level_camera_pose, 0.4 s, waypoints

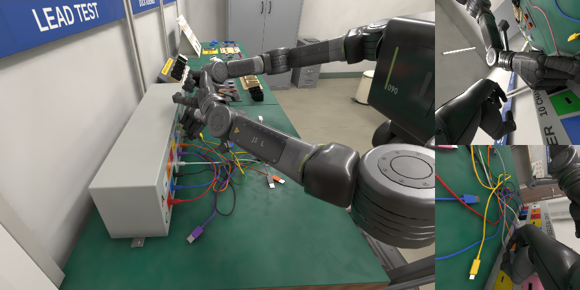R -102 394 631, -55 83 -5, 9 0 -100, 0, tips 19 36 107, 18 58 108, 7 44 67, -10 40 59, -21 40 54. L -112 223 599, -91 -2 42, -41 22 -88, 10, tips 17 -29 107, 17 -65 108, 6 -43 74, -10 -40 66, -22 -39 59. Base. Camera 431, -1 56 83, 100 2 0
R475598408445583495509500400000t500500500i500500500m500500500r500500500l500500500 L472556400409498542459522412010t500500500i500500500m500500500r500500500l500500500 B500500500

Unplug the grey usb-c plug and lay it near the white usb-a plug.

R474599407443582496507500400000t504529475i507472476m500500497r500501497l500500498 Li500501500m500500501
